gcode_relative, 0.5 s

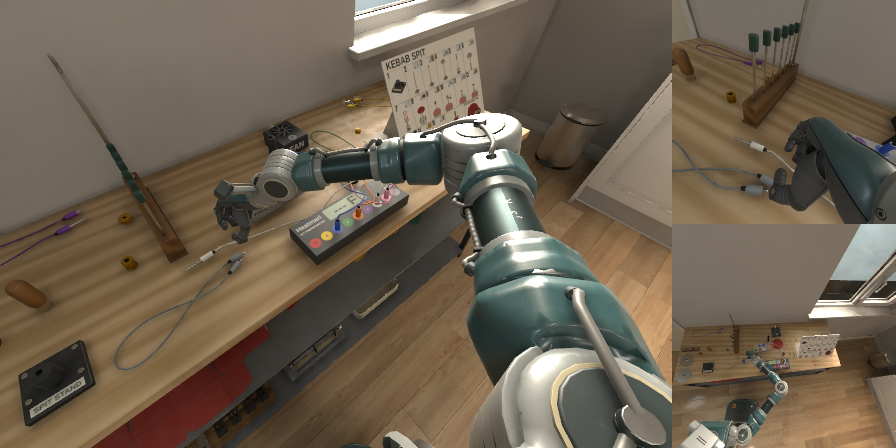R 609 -56 63, -14 40 -91, 96 26 -3, 15, tips 18 26 107, 17 68 108, 6 43 75, -10 40 66, -22 39 60. Base. Camera 122 -43 595, 56 -33 -76, -51 -86 0

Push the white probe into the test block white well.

G91 G1 X4.8 Y22.6 Z-30.0 A4.8 B1.4 C0.3 S15.2
